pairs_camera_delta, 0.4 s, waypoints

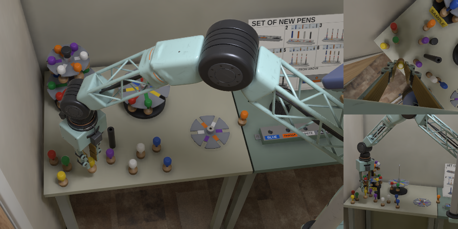R -274 147 1562, -6 56 83, 64 -62 46, 28. Camera 2296, 5 -57 -82

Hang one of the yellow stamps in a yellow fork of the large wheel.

position x=+59 y=-69 z=-1 rotation rx=-0.5 ry=+0.5 rz=-0.3 grip=-2
